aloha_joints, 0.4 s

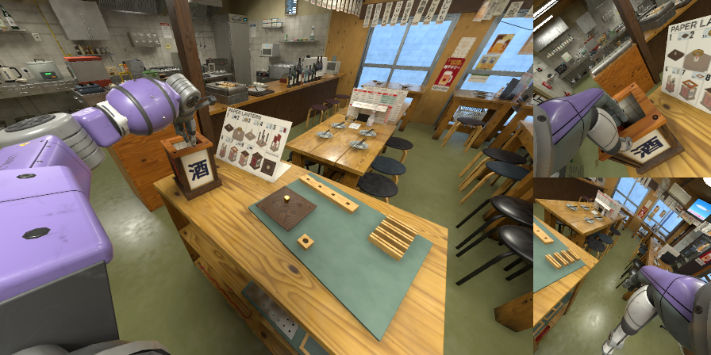R joints 84 88 -37 121 -97 82 -148, 421 -361 354, 0 0 -100, 100 0 0, 96, tips 15 -12 123, 21 106 124, 4 106 125, -13 107 122. L joints 92 84 -63 76 49 -84 72, 424 680 257, 2 4 -100, -17 -99 -4, 29, tips 15 -26 124, 24 -70 125, 6 -71 125, -10 -41 66. Torso joints 472. Base. Head 40 37. Camera 132 56 555, 61 51 -60, 65 -76 0
[1.607, 1.465, -1.108, 1.326, 0.857, -1.462, 1.250, 0.30, 0.015, -0.026, 0.124, 0.024, -0.070, 0.125, 0.006, -0.071, 0.125, -0.010, -0.041, 0.066, 1.473, 1.539, -0.645, 2.111, -1.690, 1.429, -2.576, 1.00, 0.015, -0.012, 0.123, 0.021, 0.106, 0.124, 0.004, 0.106, 0.125, -0.013, 0.107, 0.122, 0.472, 0.000, 0.000, 0.000, 0.702, 0.648]

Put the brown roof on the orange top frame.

[1.573, 1.422, -1.099, 1.482, 0.837, -1.550, 1.439, 0.36, 0.015, -0.023, 0.124, 0.023, -0.072, 0.125, 0.006, -0.072, 0.126, -0.010, -0.041, 0.067, 1.474, 1.539, -0.645, 2.112, -1.690, 1.429, -2.576, 1.00, 0.015, -0.012, 0.123, 0.021, 0.106, 0.124, 0.004, 0.106, 0.125, -0.013, 0.107, 0.122, 0.472, 0.000, 0.000, 0.000, 0.703, 0.647]
